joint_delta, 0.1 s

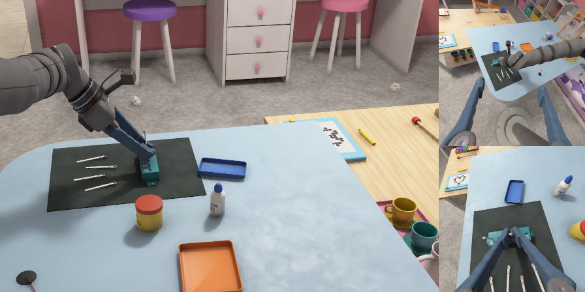R joints 74 26 -101 89 58 -81 -66, 670 -121 49, 61 -11 -79, -18 -98 0, 3. L joints 88 50 -69 139 -127 83 27, 429 47 360, 42 -54 -73, -70 -70 11, 124. Camera 440 -1063 656, 33 79 -52, 93 -37 2

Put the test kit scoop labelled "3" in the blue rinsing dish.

R517507508519524480500497
